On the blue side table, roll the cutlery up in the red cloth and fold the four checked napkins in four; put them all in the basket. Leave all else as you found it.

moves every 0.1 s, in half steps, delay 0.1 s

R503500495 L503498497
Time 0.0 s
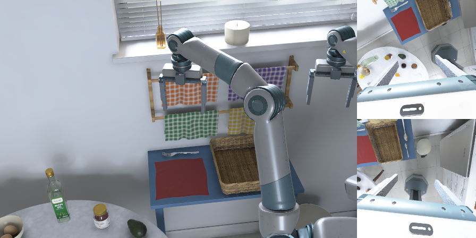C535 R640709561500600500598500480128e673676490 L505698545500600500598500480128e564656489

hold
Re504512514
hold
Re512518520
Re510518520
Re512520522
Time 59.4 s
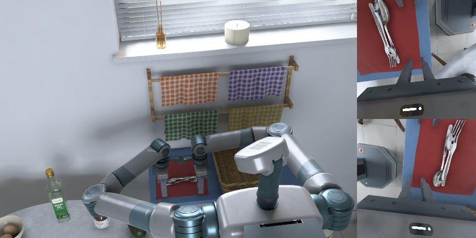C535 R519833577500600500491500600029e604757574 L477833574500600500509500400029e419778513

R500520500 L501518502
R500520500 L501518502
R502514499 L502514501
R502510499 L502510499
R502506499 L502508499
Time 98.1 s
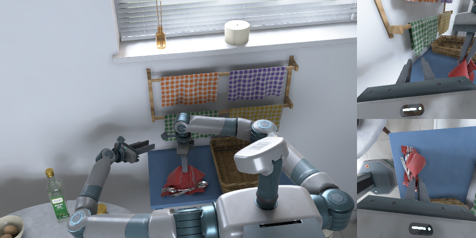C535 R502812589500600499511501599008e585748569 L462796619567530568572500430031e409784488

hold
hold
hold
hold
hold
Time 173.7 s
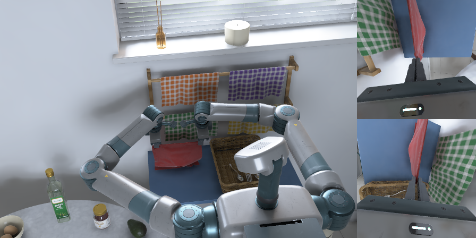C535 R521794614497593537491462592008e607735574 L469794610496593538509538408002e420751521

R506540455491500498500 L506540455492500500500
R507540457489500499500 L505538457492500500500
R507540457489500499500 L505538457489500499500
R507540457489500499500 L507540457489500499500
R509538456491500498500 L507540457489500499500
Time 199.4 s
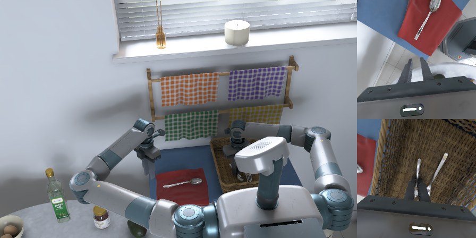C535 R564836605500600500595500533005e643764575 L462808576500600500571500430026e412754509

hold
hold
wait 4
R502478499
R501456498
R499428498
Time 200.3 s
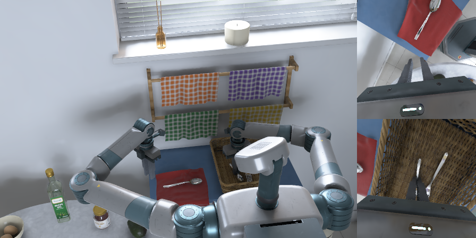C535 R564834605500600500594500533005e643763575 L462808576500600500571500430026e412754509

R499414496500498500500
R497414495
R495424495500496500500
R490442494500488500500
R486458493500476500500
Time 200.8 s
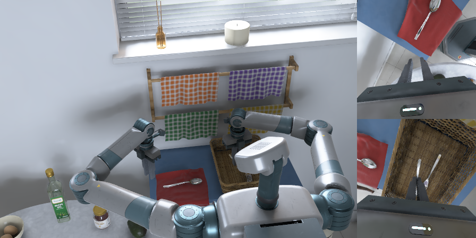C535 R562817604500600500593500536005e643754575 L462808576500600500571500430026e412754509

R477468492500468500500e474478505
R470476487500462500500
R461478486500462500500
R452480484500460500500
R448482485500460500500
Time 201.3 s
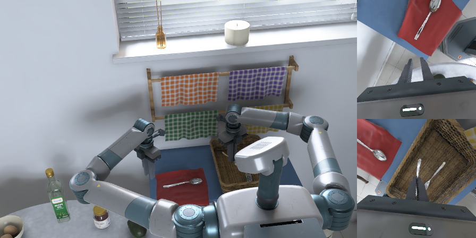C535 R555812602500600500581500559005e636750576 L462808576500600500571500430026e412754509

R444486484500460500500
R444490484501460502500
R443492482501462502500
R445496482501460502500
R445498482502460499500
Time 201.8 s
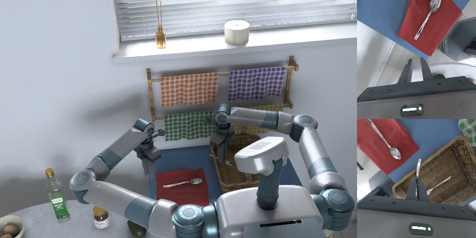C535 R543810599500600500561500579005e625749577 L462808576500600500571500430026e412754509

R441502483502460499500
R437504482500460500500
R435506482501462502500e436498494
R433508483501462502500
R433510483502460501500
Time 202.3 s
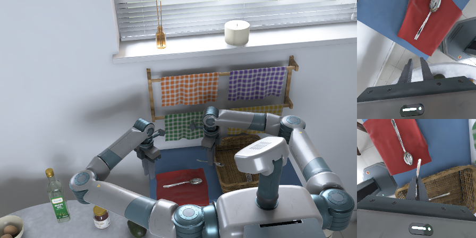C535 R530811596500600500535500594005e613749576 L462808576500600500571500430026e412755509

R433512483501460502500
R435514482500460500500
R438516484500462500500
R442518485502464499500
R446522485502466501500
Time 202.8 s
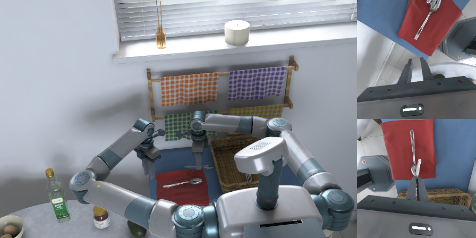C535 R516815593500600500507500600005e599751573 L462808576500600500571500430026e412755509

R451530488501474502500
R456538489501482502500
R458548491500488500500
R462554490502492499500
R469548492500494500500
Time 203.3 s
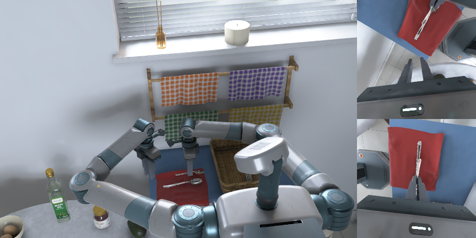C535 R506824591500600500493500600005e588756570 L462808576500600500571500430026e412755509

R480536495501496502500
R491520496
hold
hold
hold
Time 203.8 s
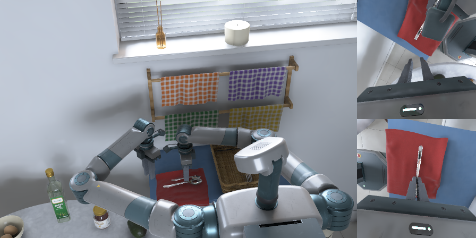C535 R503829590499600500491500600005e586759569 L462808576500600500571500430026e412755509

R501498498
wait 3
R502500499
R502504499500498500500
R502506499
R503508497
R503506497
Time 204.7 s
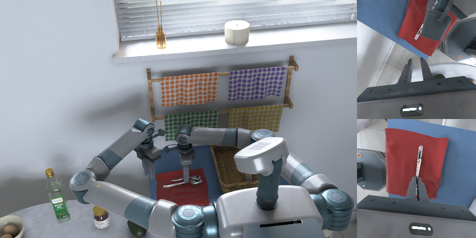C535 R503830591500600500490500600005e585760569 L462808576500600500571500430026e412755509

R503508497e491500498
R501506498
R501506498502500499500
R501506498
R501508498
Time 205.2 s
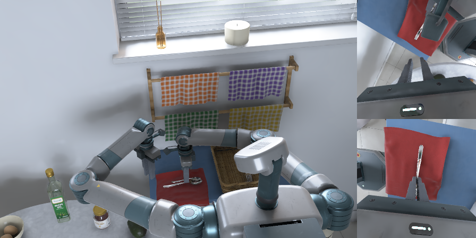C535 R503832590500600500490500600005e585760568 L462808576500600500571500430026e412754509

R502508499
R502508499
R501506498
R503506497
R503498497
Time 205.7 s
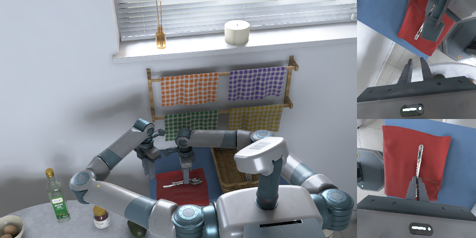C535 R502833590500600501490499600005e585761568 L462807576500600500571500430026e412754509

hold
hold
hold
hold
hold
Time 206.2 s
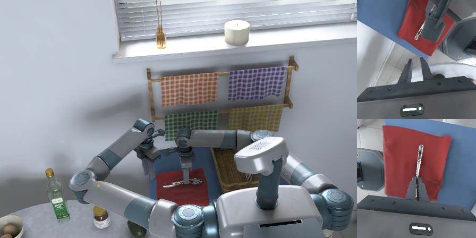C535 R503833590500600500490500600005e585761568 L462808576500600500571500430026e412754509

hold
hold
R501498498499500498510
R501498498500500500508
hold
hold
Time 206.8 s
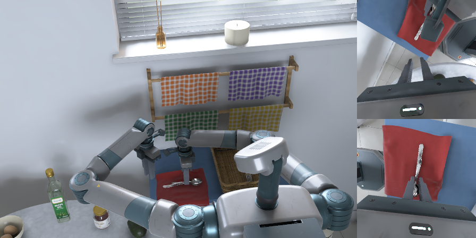C535 R503833590500600500490500600013e585761568 L462808576500600500571500430026e412754509

R504496499500500500505
R504492499
R504480499500500500505
R503456497
R505436497500498500500
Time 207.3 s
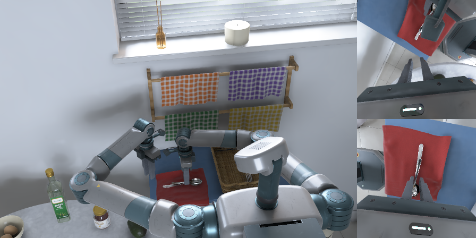C535 R503832590500600500490500600019e585761568 L462808576500600500571500430026e412754509

R508428498500494500500
R515432500500486500500
R528442505500476500500
R546448508500468500500
R563454512500462500500
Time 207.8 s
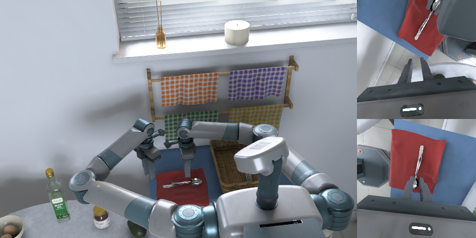C535 R505820591500600500484500599019e588754570 L462808576500600500571500430026e412754509

R578458514500460500500
R587462516498460499500e576476521 Le501500502
R590468517498460499503
R588476520498460499500
R586484518500460500500
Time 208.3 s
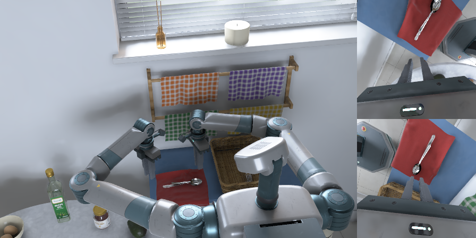C535 R522811594500600500454500589022e606748575 L462808576500600500571500430026e412754509

R579490518500460500500
R577494517500460500500
R573498518500460500500
R574500519500460500500
R574500519500460500500
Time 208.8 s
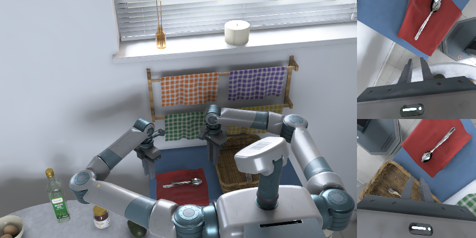C535 R538809599500600500430500571022e622749577 L462808576500600500571500430026e412754509

R574502519499460498500e560502500
R572502520499460498500e558500499 Le501504502
R571502518500460500500e556502499
R569506519500462500500e555504496 Le501502504
R567502519500462500500 Le503506505
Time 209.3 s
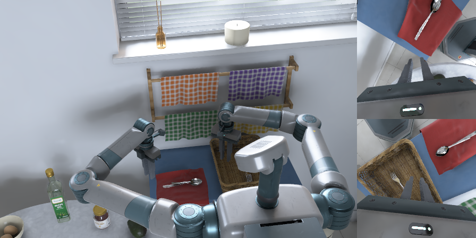C535 R553810603500600500412500548022e635749576 L462808576500600500571500430026e412754509

R565506518500460500500
R559502517500460500500
R554506515500460500500
R549510512500462500500
R544512511500464500500
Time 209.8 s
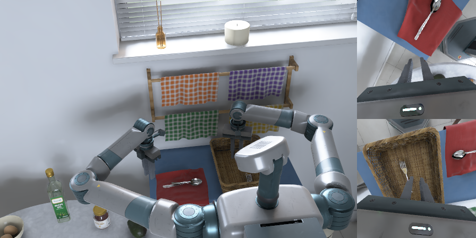C535 R565811607500600500402500521022e645749575 L462808576500600500571500430026e412755509

R539522508500468500500
R535538507500472500500
R533560506500476500500
R529580507500480500500
R526588503500482500500
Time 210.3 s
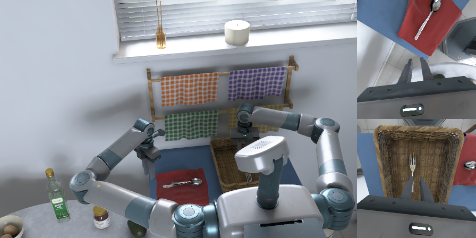C535 R572817609500600500400500500022e650753574 L462808576500600500571500430026e412755509

R518576504502486499500
R513554501502490499500
R506528500
hold
hold
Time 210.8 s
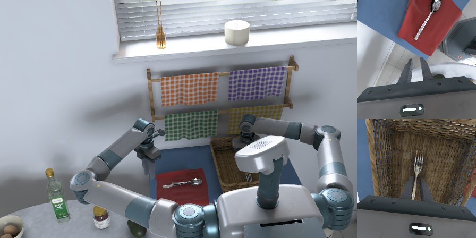C535 R576832610501600500400501490022e652761573 L462808576500600500571500430026e412755509

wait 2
R501502498
R501504498
R501508498
R501508498
R501508498
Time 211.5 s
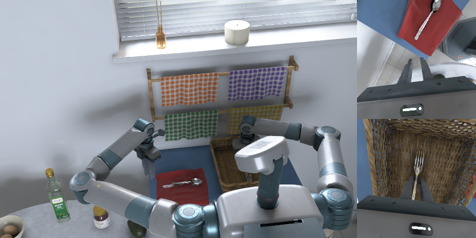C535 R576833610501600501400501490022e652762573 L462808576500600500571500430026e412755509

R501506498
R502506499499498502500
R502506499
R504508499
R501508498500500500500
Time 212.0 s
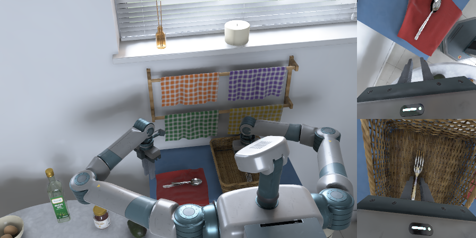C535 R576835610500600500401500490022e653763572 L462808576500600500571500430026e412755509

R501506498
R501498498
hold
hold
hold
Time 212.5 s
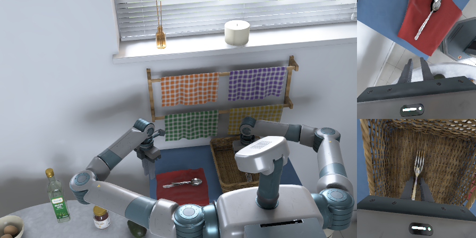C535 R576836610500600500401500490022e652764573 L462808576500600500571500430026e412755509

hold
hold
R502498499500502500489
R502498499500502500478
hold
R501496498
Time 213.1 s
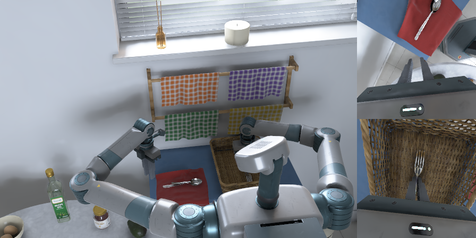C535 R576836610500600500400500490006e652764573 L462808576500600500571500430026e412755509

hold
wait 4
R501480498
R501458498500502500500
R499428498
R499414496500504500500
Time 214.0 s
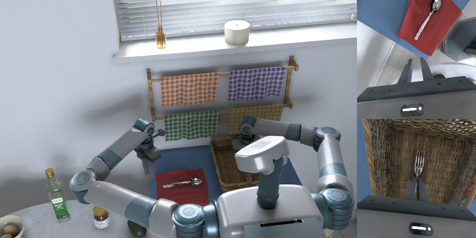C535 R576833610500600500400500491006e652762573 L462808576500600500571500430026e412755509

R497412495500504500500
R494426493500506500500
R490444494500514500500
R486462493500524500500
R479474491500534500500
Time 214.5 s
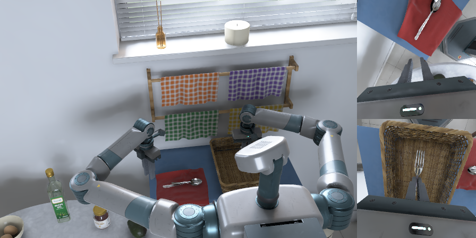C535 R574816609500600500400500497006e651754574 L462808576500600500571500430026e412755509

R472478489500538500500e475484507
R463482487500540500500
R458482484500540500500
R452484484500540500500
R448486483501540502500
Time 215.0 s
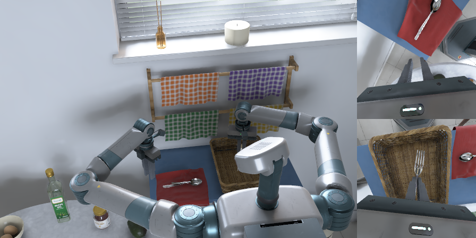C535 R567812607500600500403500524006e645751575 L462808576500600500571500430026e412755509

R443488482500540500500
R439490481500540500500
R439492481500538500500
R439494481502538501500
R440494483502538501500
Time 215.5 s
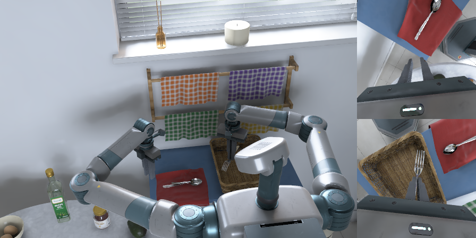C535 R556811604501600500413501549006e636750576 L462808576500600500571500430026e412755509

R438496484501540502500
R435498482500540500500
R431500481500540500500
R426502481500540500500
R424504481501540502500e426498495
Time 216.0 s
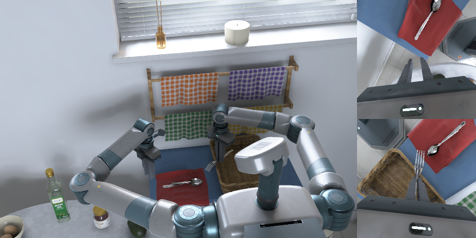C535 R540810600501600500433500574006e620750577 L462808576500600500571500430026e412755509

R422506480501540502500
R420506480502540501500
R420508480502538499500
R421510482500538500500
R423512482500540500500
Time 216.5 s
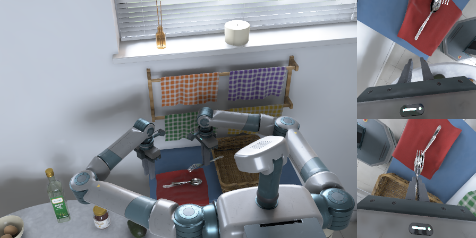C535 R523812597501600500457500590006e603750574 L462808576500600500571500430026e412755509

R427512482501540502500
R431512483502536501500
R438516484502530501500
R442524485501522502500
R446532485501516502500
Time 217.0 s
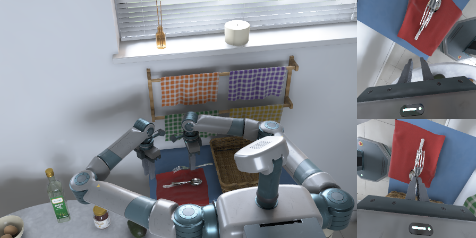C535 R508815594501600500482500598006e588753570 L462808576500600500571500430026e412755509

R449542487501512502500e437520475
R453548488500508500500
R464542491500506500500
R475532492
R488516495502504501500
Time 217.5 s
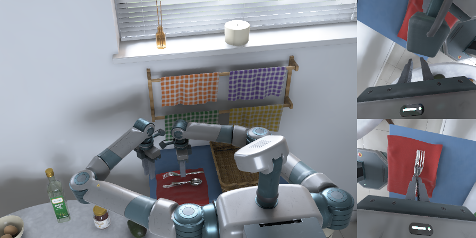C535 R498824592501600500489500599006e579756566 L462808576500600500571500430026e412754509

hold
hold
hold
R501498498
R499502498500502500500
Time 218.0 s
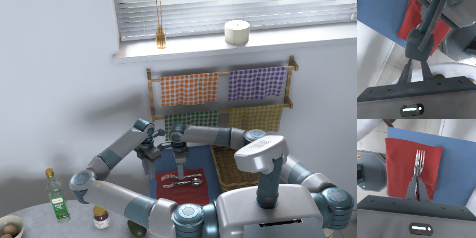C535 R496826591500600501491499600006e578758565 L462808576500600500571500430026e412754509

R497506497498504501500
R497510497498508501500
R497510497500508500500
R497510497500508500500
R497510497500508500500
